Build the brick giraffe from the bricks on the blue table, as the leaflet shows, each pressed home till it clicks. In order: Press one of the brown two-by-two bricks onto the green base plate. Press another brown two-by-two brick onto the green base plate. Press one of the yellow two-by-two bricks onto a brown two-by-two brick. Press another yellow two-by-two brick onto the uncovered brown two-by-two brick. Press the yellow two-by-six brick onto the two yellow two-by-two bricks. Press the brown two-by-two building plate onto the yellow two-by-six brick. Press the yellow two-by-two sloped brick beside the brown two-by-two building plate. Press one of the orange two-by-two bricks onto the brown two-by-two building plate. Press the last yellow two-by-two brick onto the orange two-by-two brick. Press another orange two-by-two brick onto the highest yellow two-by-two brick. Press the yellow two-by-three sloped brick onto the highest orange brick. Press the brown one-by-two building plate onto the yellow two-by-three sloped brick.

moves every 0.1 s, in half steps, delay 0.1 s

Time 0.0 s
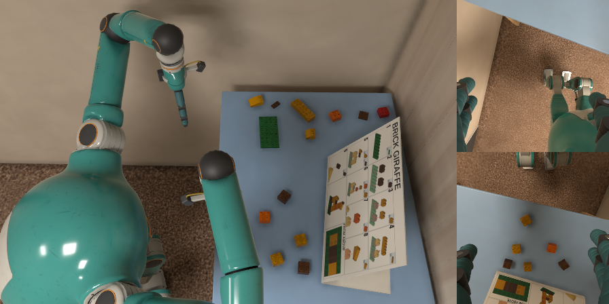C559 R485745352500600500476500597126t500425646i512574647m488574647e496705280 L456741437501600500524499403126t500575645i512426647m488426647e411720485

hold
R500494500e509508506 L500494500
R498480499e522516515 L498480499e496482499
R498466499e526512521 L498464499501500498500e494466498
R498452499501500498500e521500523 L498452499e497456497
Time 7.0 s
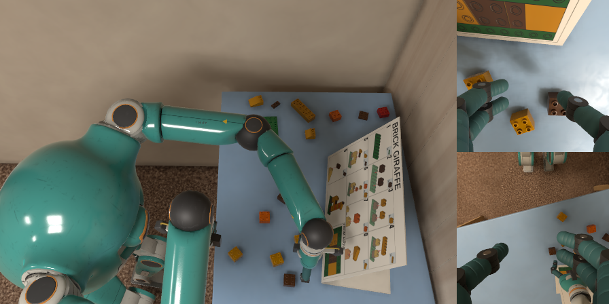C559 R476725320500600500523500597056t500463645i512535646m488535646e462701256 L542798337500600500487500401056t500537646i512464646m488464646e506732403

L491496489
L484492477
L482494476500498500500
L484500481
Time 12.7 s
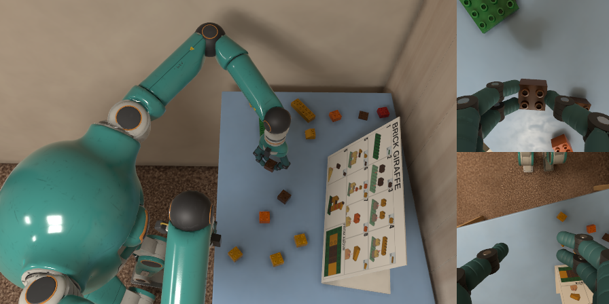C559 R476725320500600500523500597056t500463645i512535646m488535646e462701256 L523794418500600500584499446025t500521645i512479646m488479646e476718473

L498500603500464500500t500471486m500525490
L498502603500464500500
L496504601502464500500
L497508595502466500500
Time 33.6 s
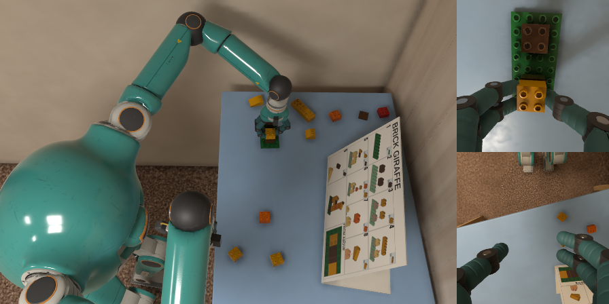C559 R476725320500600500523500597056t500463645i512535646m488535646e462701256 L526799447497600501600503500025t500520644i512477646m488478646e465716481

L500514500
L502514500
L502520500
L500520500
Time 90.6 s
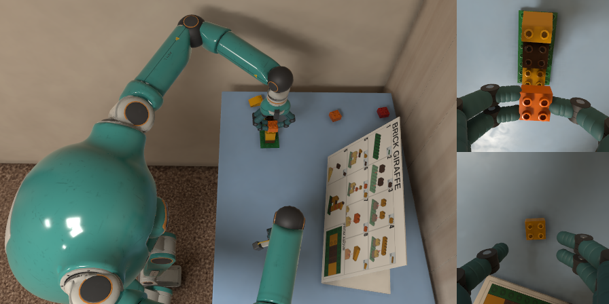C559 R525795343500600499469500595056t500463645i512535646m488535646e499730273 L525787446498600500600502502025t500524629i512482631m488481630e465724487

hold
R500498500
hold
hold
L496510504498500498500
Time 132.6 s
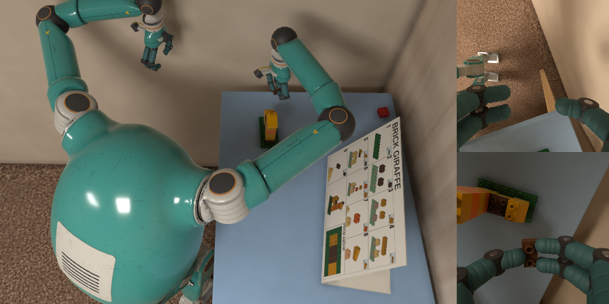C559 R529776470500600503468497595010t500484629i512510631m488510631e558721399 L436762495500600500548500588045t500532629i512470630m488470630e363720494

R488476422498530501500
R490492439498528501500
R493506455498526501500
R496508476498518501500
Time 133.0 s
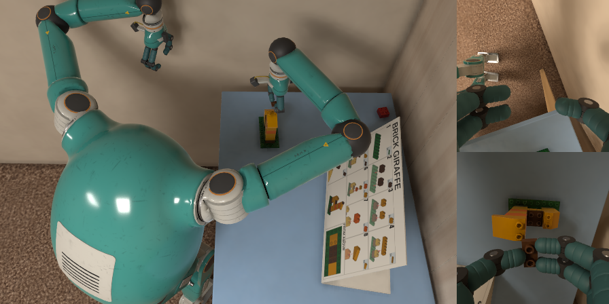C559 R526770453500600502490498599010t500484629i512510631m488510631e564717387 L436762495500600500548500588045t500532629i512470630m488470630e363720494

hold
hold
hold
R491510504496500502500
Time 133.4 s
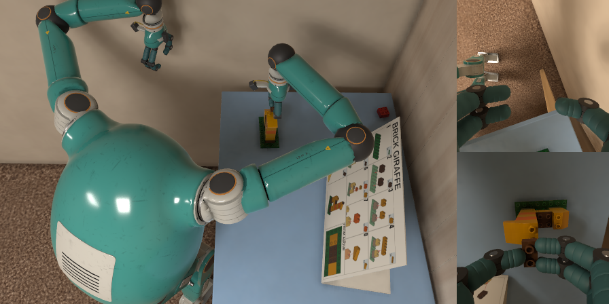C559 R526771450500600502498498600010t500484629i512510631m488510631e564717385 L436762495500600500548500588045t500532629i512470630m488470630e363720494

R484518507493502503500e491502524
R487520506
R496516502498500501500
R500510500
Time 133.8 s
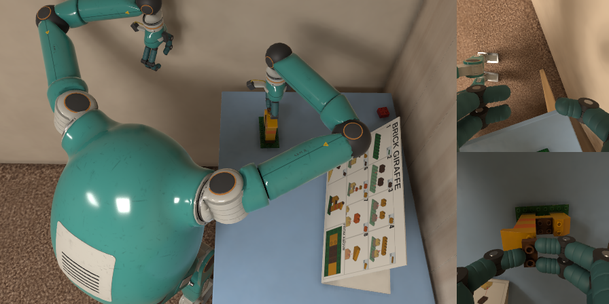C559 R524774451499600498499502600010t500484629i512510631m488510631e563718388 L436762495500600500548500588045t500532629i512470630m488470630e363719494

hold
hold
R500500500
hold
R502504499
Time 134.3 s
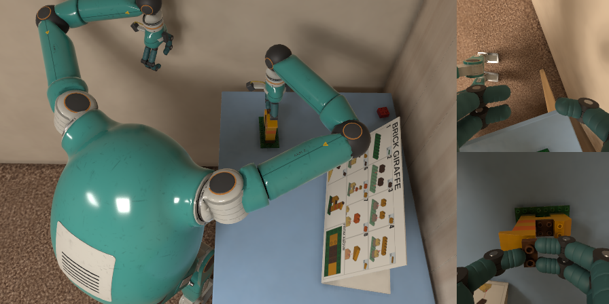C559 R523775451499600498499502600010t500484629i512510631m488510631e563718388 L436762495500600500548500588045t500532629i512470630m488470630e363719494

R501506497
hold
hold
hold
R500504500
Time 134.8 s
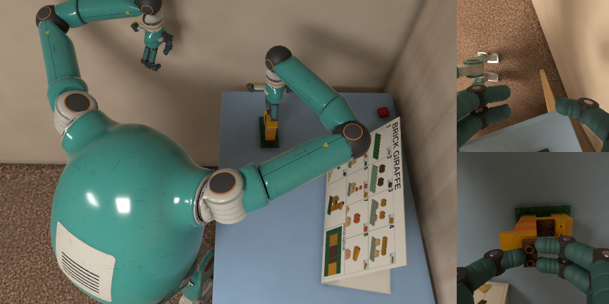C559 R524776450499600498499502600010t500484629i512510631m488510631e563719388 L436762495500600500548500588045t500532629i512470630m488470630e363719494

R500510500
R498512501
R498512501
R500514500
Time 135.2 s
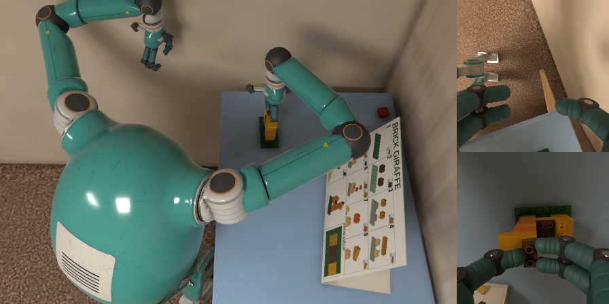C559 R524778450499600498499502600010t500484629i512510631m488510631e564719388 L436762495500600500548500588045t500532629i512470630m488470630e363719494

R500514500
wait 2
Rt500510494i500492495m500492496
R500508500t500500501i500499500m500499500
R500506500t500498500i500501500m500501500
R500502500t500497500i500503500m500503500
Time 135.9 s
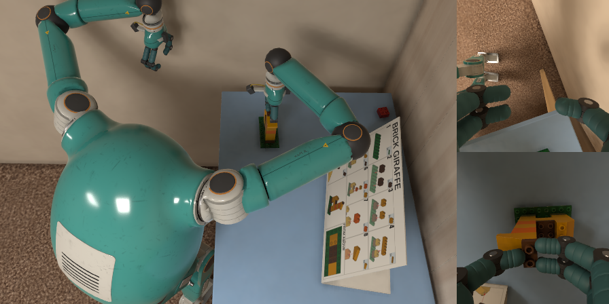C559 R524778450499600498499502600011t500483630i512511631m488511631e564720388 L436762495500600500548500588045t500532629i512470630m488470630e363719494

Rt500496500i500504500m500504500
Rt500493500i500510500m500510500
Rt500493500i500510500m500510500
Rt500497500
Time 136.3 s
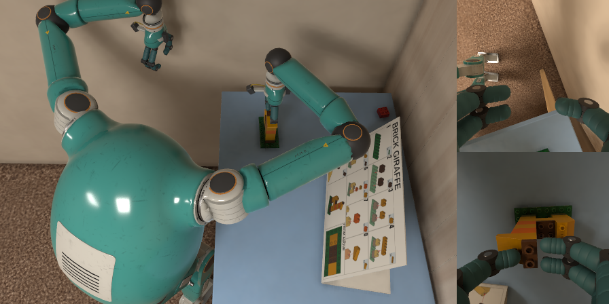C559 R524779450499600498499502600023t500477629i512517631m488517631e564720388 L436762495500600500548500588045t500532629i512470630m488470630e363719494

hold
Rt500501500m500501500
R500490500t500496501i500506500m500506500
R500466500t500489504i500514506m500514506
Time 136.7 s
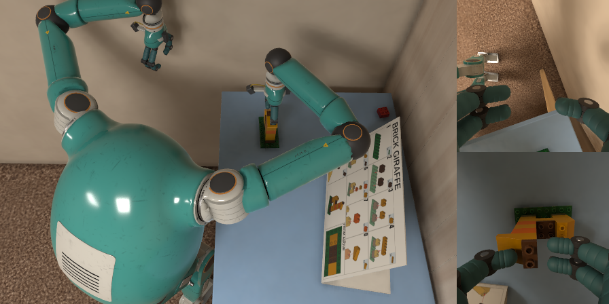C559 R524778450499600498499502600031t500475629i512523631m488523631e564720388 L436762495500600500548500588045t500532629i512470630m488470630e363719494

R503446488t500488506
R509440466t500491505i500509505m500509505
R518444442
R524452426
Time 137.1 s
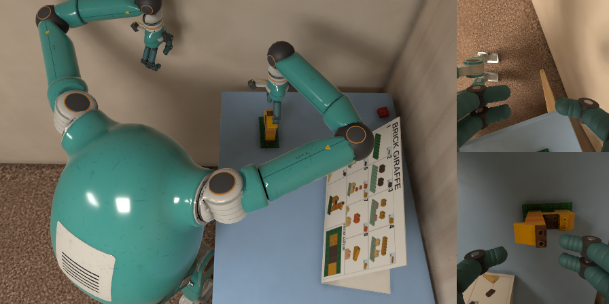C559 R525767445499600498499502600056t500463635i512536637m488536637e564716385 L436762495500600500548500588045t500532629i512470630m488470630e363719494

R526466421
R523476424
R519486435
R516500452
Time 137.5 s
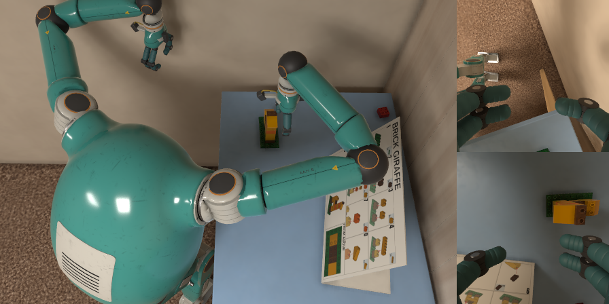C559 R530760429499600499499501600057t500462636i512537637m488537637e567711367 L436762495500600500548500588045t500532629i512470630m488470630e363719494

R510510469
R505508487
hold
hold
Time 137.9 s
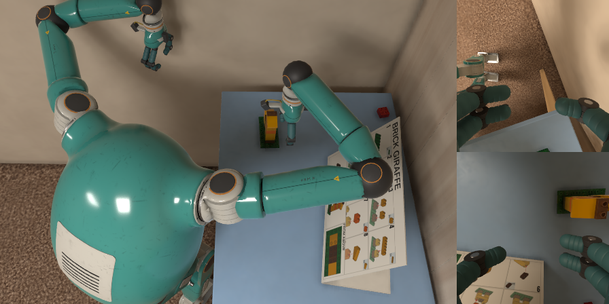C559 R532761423499600498499502600057t500462636i512537637m488537637e568711359 L436762495500600500548500588045t500532629i512470630m488470630e363719494

hold
hold
hold
hold
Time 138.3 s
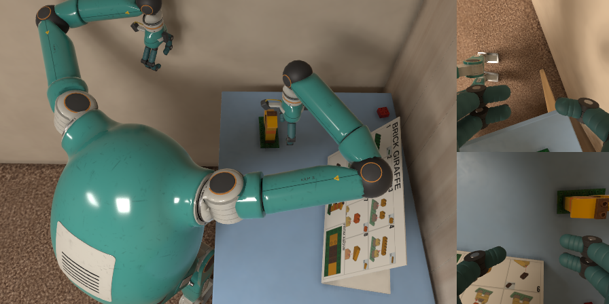C559 R532761423499600498499502600057t500462636i512537637m488537637e568711359 L436762495500600500548500588045t500532629i512470630m488470630e363719494

hold
hold
hold
hold
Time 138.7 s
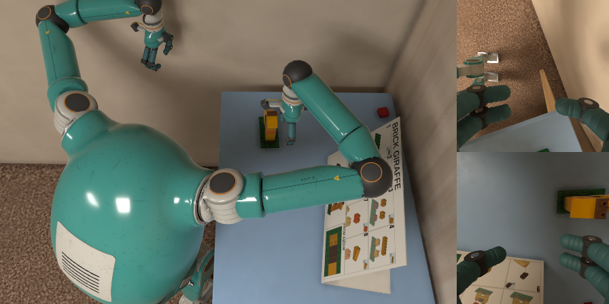C559 R532761423499600498499502600057t500462636i512537637m488537637e568711359 L436762495500600500548500588045t500532629i512470630m488470630e363719494

done
